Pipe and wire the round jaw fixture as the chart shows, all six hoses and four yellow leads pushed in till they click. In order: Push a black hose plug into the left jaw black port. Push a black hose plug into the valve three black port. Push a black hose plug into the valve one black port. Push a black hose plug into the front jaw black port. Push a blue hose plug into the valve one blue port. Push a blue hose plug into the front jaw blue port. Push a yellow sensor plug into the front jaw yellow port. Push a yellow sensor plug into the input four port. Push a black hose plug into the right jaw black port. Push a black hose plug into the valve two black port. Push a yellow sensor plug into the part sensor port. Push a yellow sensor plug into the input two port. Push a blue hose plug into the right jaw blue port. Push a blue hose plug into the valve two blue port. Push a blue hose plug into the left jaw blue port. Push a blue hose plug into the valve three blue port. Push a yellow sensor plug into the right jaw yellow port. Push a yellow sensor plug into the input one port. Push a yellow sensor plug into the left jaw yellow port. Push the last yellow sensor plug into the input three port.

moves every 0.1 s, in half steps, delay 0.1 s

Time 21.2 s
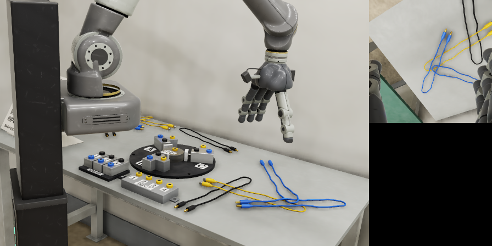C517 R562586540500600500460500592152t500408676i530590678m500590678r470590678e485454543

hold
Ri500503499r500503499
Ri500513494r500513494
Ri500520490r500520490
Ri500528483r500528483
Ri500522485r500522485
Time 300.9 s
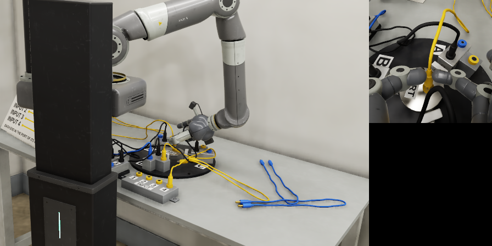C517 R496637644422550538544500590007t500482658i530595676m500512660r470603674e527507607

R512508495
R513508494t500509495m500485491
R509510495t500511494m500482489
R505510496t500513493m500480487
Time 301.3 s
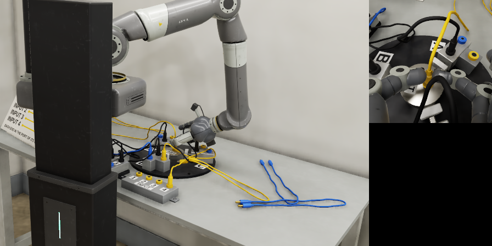C517 R498638643422550538544500590007t500482658i530595676m500512660r470603674e528508606

R502512499t500514492m500477485
R502516499t500516490m500475482
Rm500474482
hold
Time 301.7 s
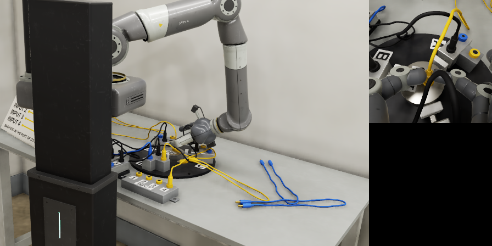C517 R498640643422550538544500590007t500482658i530595676m500512660r470603674e529510606

hold
R502508499
R502510499
R502512499
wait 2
R502506499t500509495m500485492r500503498
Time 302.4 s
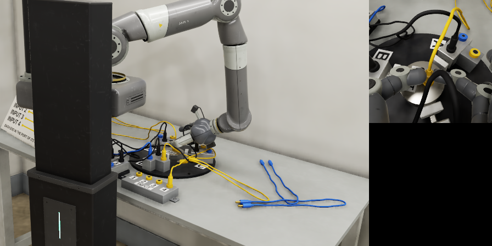C517 R498640643422550538544500590007t500482658i530595676m500512660r470603674e529510606

R502502499t500500499m500499500r500501500
Rt500498500m500501500
Rt500497500m500503500
Rt500496500m500504500
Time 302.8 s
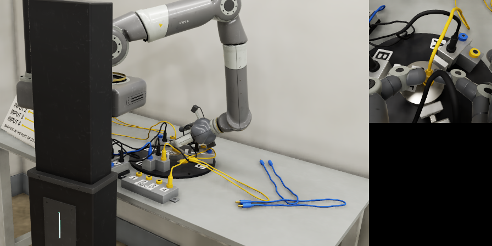C517 R499640643422550538544500590010t500481658i530595676m500514661r470602674e529510606

Rt500493501i500508496m500508500r500506496
Rt500496500i500517491r500514491
Rt500498500i500523486r500513491
Ri500516489r500512491
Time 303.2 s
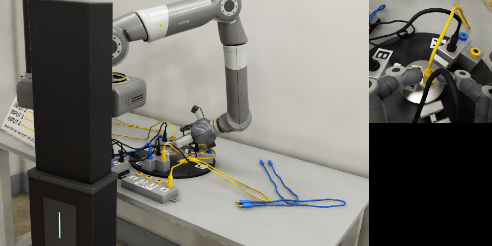C517 R499640643422550538544500590022t500476658i530606671m500521661r470611668e529510606

R500494500i500512491r500510492
R497468500t500501500i500508493r500508493e489472502
R497440500i500506495e477446501
R496424501
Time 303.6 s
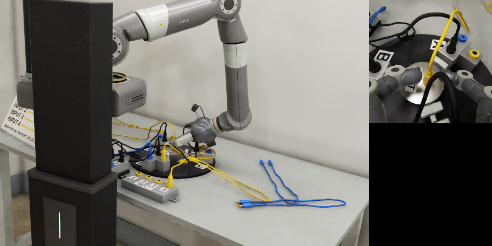C517 R498635643423550538544500590023t500476658i530622659m500522661r470623659e526503606

R494414505500498500500t500498500i500505496m500502499r500504496
R487406522500490494500i500504496
R476404542499478490500i500502498
R460416570502464485500
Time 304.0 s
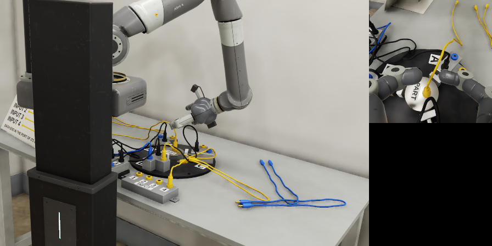C517 R496616646423554534540498592025t500475658i530624657m500523660r470622660e514484607

R450434589506454479500
R448448596506450476500
R448458596507450475500
R447468591512450477500
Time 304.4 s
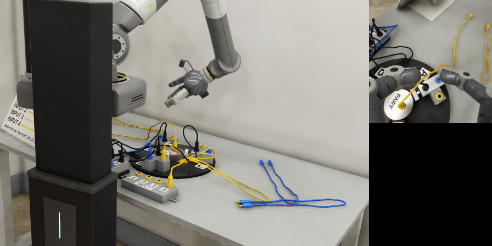C517 R486602664425566510505491599026t500474658i530624657m500524660r470622660e497474618

R446476587513450478500
R446488581513450481500
R447498576514450483500
R446508569515448484500e454516551
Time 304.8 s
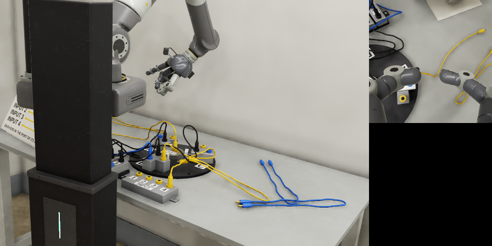C517 R474598683437577489465484592026t500474658i530624657m500524660r470622660e487475629

R447512564517448486500e456518549
R445520559518450487500e461522547
R447528554518450490500e462524544
R449534548518448490500e464530544
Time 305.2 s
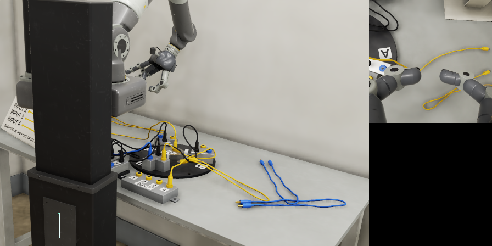C517 R463602696452585477430479569026t500474658i530624657m500524660r470622660e478480640

R447538546519448491500e465530542
R445542543518448493500
R443544542520448493500
R438544541523450493500
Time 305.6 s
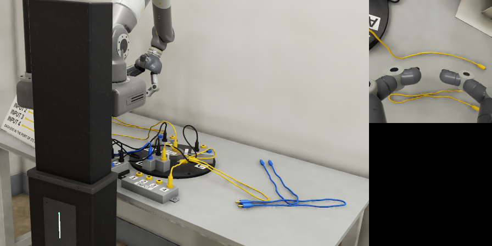C517 R451611707468590472408477532026t500474658i530624657m500524660r470622660e470488649

R433542542524450495500
R426540540527452495500
R422540541530454495500
R414538538534454497500
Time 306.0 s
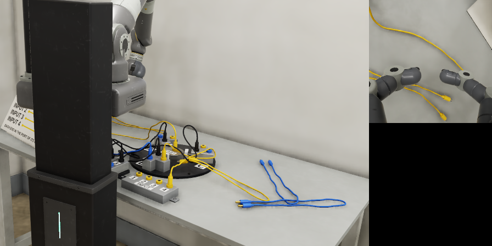C517 R437620716481596480403479491026t500474658i530624657m500524660r470622660e460492655

R407536539537458500500
R401534536541462501500
R399534533542464503500
R402542530542464506500
